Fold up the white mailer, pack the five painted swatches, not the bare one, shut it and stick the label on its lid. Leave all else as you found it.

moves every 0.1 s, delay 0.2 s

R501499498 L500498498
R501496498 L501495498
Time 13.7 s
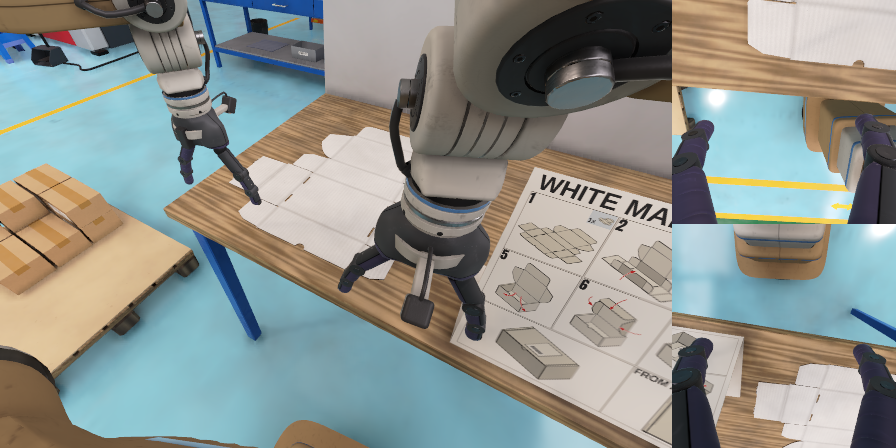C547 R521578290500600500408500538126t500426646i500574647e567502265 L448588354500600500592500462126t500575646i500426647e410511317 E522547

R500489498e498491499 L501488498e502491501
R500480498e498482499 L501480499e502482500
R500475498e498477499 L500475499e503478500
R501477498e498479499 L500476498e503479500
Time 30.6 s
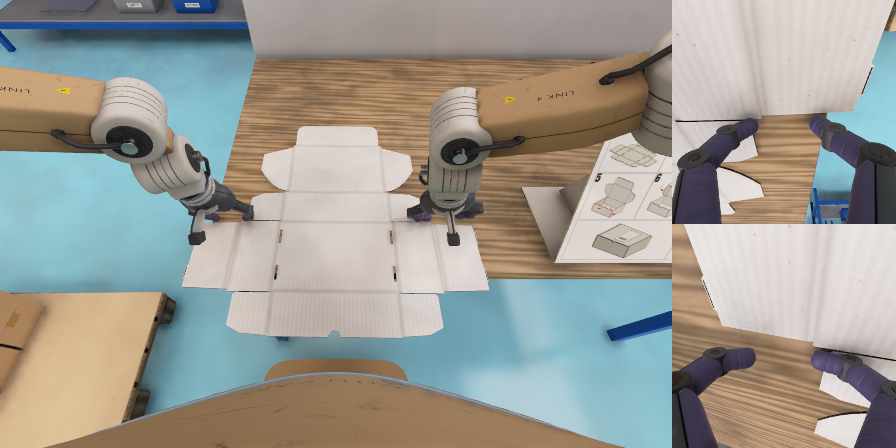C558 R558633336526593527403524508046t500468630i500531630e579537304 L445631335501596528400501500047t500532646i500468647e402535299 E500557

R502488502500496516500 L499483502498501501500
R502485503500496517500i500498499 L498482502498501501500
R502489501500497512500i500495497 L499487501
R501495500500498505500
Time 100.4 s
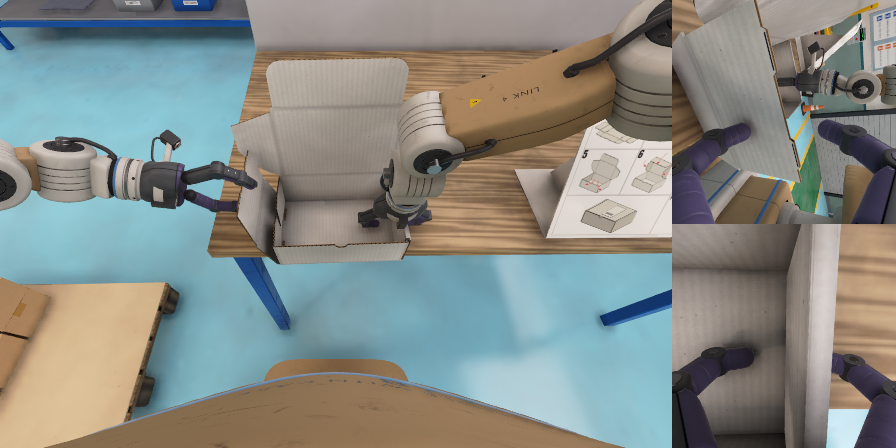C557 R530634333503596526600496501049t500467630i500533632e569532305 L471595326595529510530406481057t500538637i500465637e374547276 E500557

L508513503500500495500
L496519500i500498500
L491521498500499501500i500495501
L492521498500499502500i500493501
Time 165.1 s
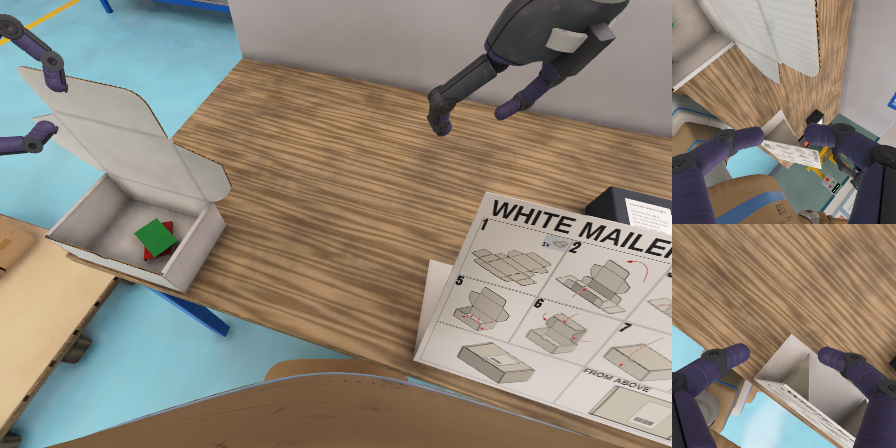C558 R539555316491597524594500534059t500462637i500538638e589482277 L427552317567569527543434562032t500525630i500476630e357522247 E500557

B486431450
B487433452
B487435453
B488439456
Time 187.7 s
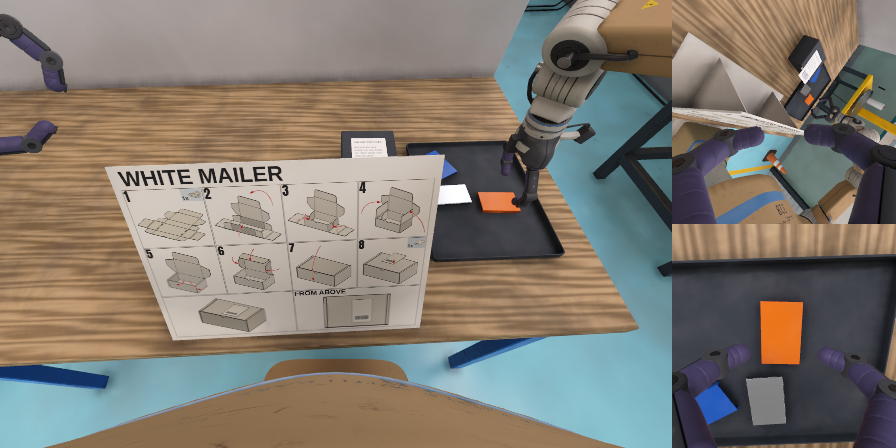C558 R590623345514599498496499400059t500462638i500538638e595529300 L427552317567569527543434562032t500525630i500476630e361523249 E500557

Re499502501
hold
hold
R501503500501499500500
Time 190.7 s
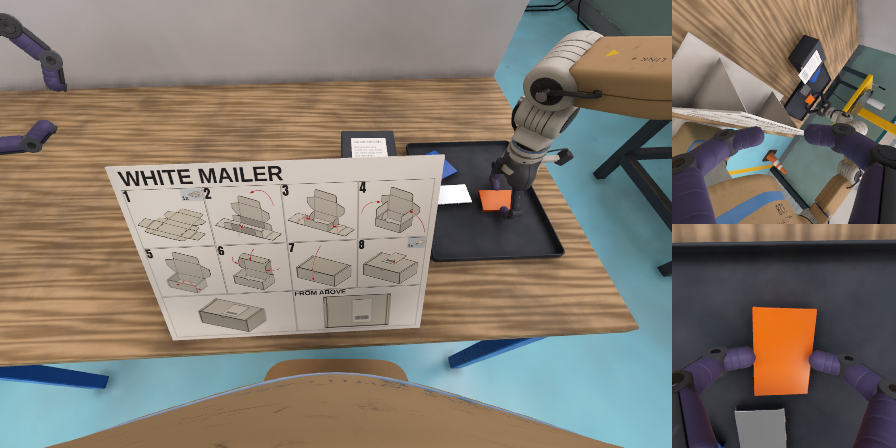C558 R590629346514599500499501400044t500468631i500529630e595534300 L427552317567569527543434562032t500525630i500476630e361522249 E500557

R494448494500494500500
R488454491499489500500
R484458488499485500500e498467493
R480460487499482500500e496466492
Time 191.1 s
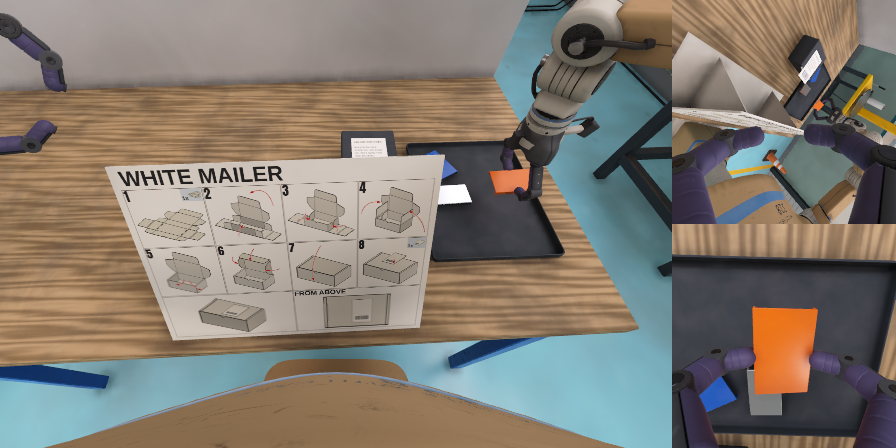C558 R587610344514599502507501400044t500468631i500529630e599521298 L427552317567569527543434562032t500525630i500476630e361523249 E500557

R480461485499481500500e496469491
R480462485499481500500e493469490
R480463486499481500500e492470489
R480462486499481500500e491472489
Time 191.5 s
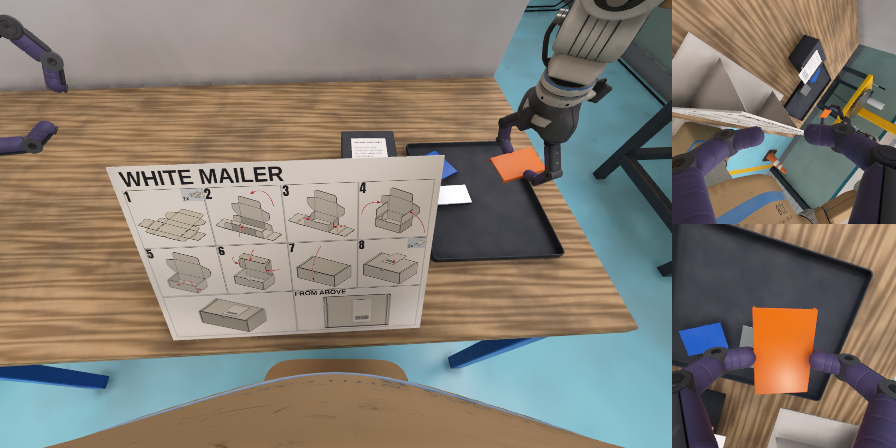C558 R577592338513599506538501407044t500468631i500529630e598507293 L427552317567569527543434562032t500525630i500476630e361523249 E500557

R480462486499481500500e489470486
R480462486500481500500e488471485
R480462487500481501500e489475485
R480462487499481501500e489477485
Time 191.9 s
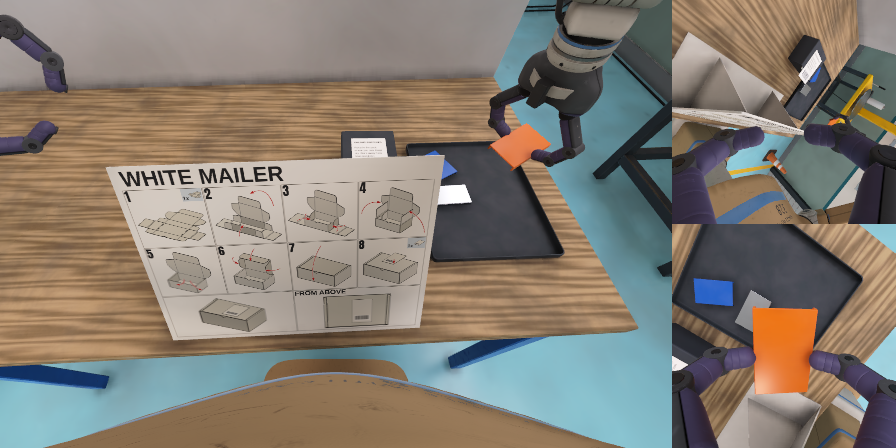C558 R569578334512599509559501420044t500468631i500529630e595494286 L427552317567569527543434562032t500525630i500476630e361523249 E500557

R480462486499481500500e485474482
R480465486499482500500e484476482
R477475484499482500500
R473486482500481500500
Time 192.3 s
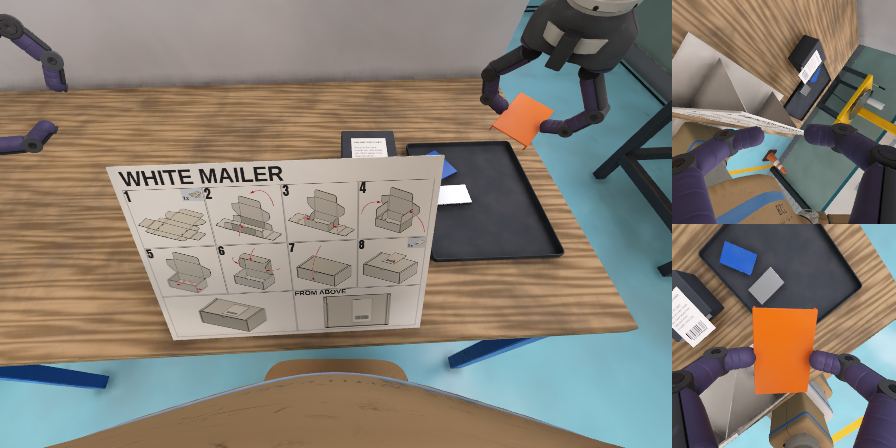C557 R559561328508599512582500442044t500468631i500529630e590483278 L427552318567569527543434562032t500525630i500476630e361523249 E500557

R471492481500481501500
R471494481499481501500
R472494481499481500500
R473494482500483500500
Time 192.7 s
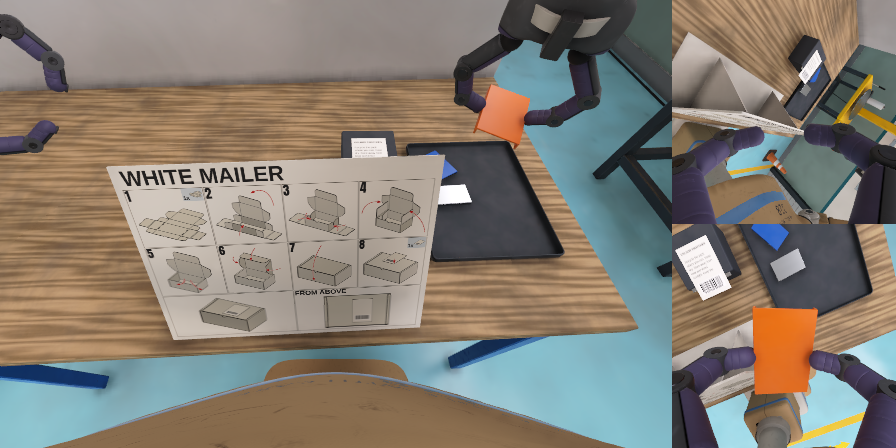C557 R546558320505599513595500468044t500468631i500529630e586479275 L427552318567569527543434562032t500525630i500476630e361522249 E500557

R483495489500490501500
R495498495500496501500
hold
hold
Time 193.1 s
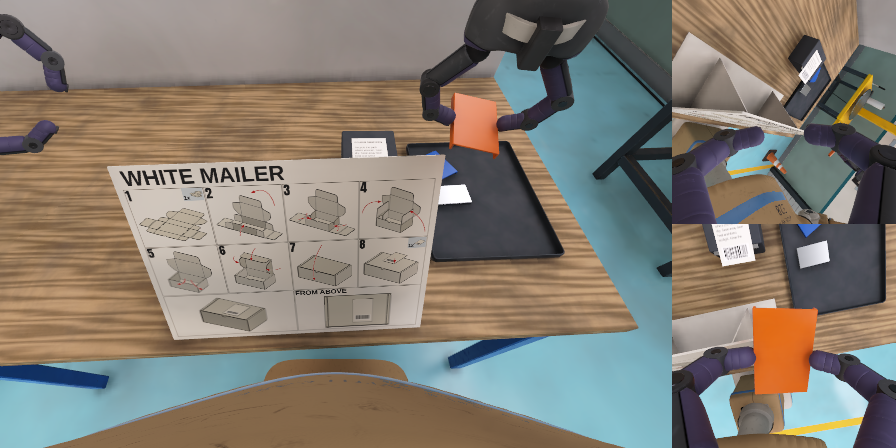C557 R539556316503599514598500481044t500468631i500529630e583478274 L427552318567569527543434562032t500525630i500476630e361522250 E500557

hold
B501503502
B502510506
B503518512
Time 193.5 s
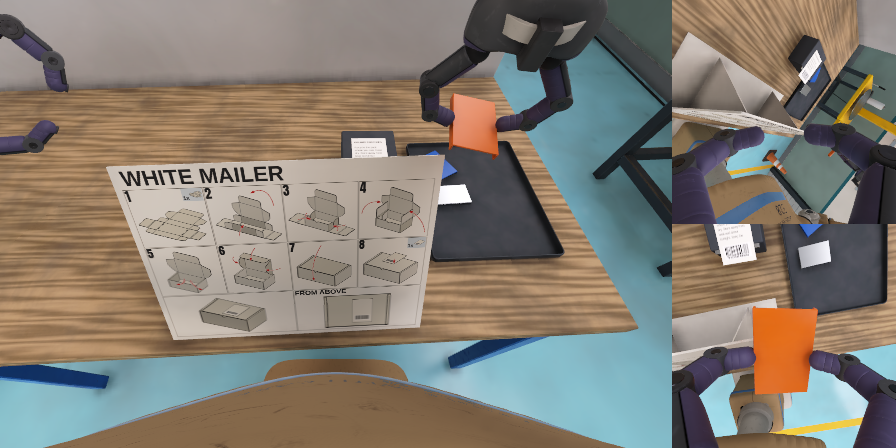C557 R539557316502599514598501481044t500468631i500529630e583478274 L427552318567569527543434562032t500525630i500476630e361523250 E500557

B504525517
R498498499 B505532521
B506537524
B506544529
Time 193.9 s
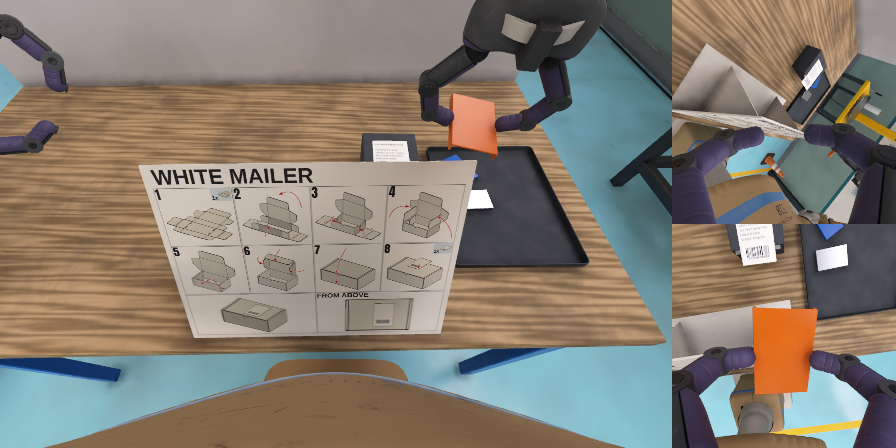C557 R539557316502599514598501481044t500468631i500529630e585478273 L427552318567569527543434562032t500525630i500476630e363523250 E500557

B507550533
B508555536
B509561540
B509564542
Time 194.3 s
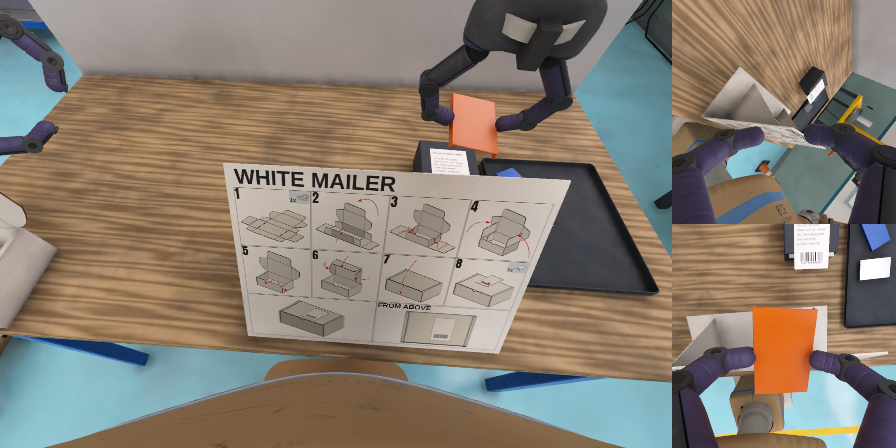C557 R539557316502599514598501481044t500468631i500529630e587478272 L427552318567569527543434562032t500525630i500476630e364523251 E500557

B509566544
B509568545
B509572547
B509573547
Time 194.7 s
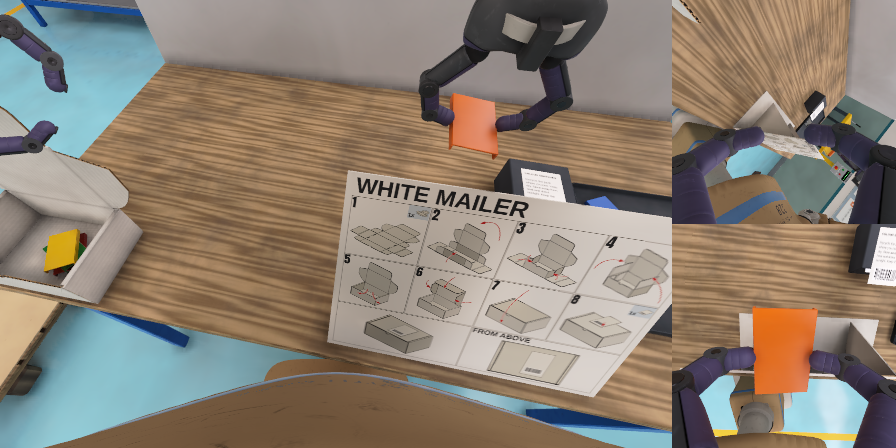C558 R539557316502599514598500481044t500468631i500529630e583478274 L427552317567569527543434562032t500525630i500476630e361523249 E500557

B510570546
B510571547
B509568545
B509567544
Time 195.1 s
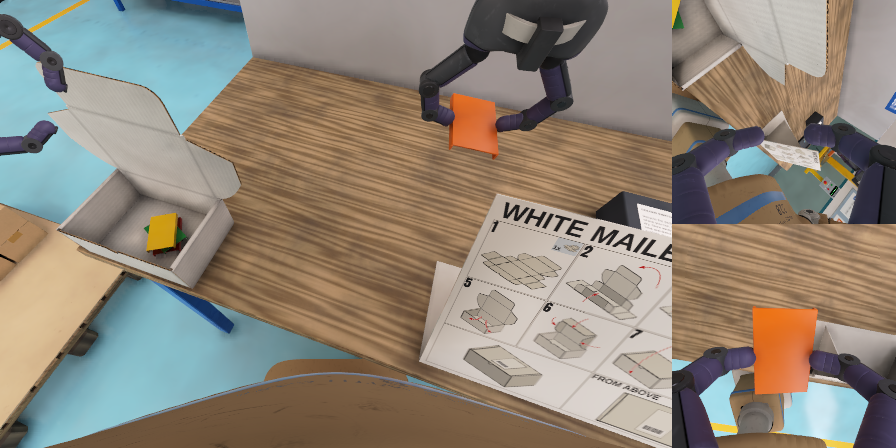C558 R540556316502599514598500481044t500468631i500529630e584478274 L427552317567569527543434562032t500525630i500476630e362523249 E500557

B509564542
B508560539
B507555536
B507551534
